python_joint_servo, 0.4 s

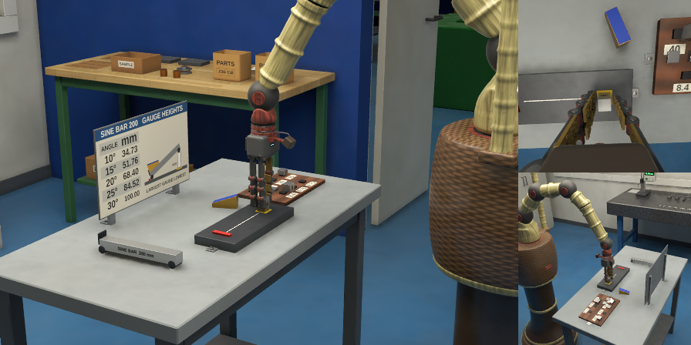R joints -18 41 31 79 0 28 11, 616 192 62, 1 0 -100, 13 -99 0, 38. Torso joints 417. Camera -654 1822 777, 59 -75 -30, -79 -62 0
arm.servo_j([-0.316, 0.718, 0.540, 1.383, -0.001, 0.489, 0.190])
arm.gripper.move(0.038)
torso.move(0.417)

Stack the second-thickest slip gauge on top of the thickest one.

arm.servo_j([-0.315, 0.681, 0.533, 1.403, -0.001, 0.512, 0.189])
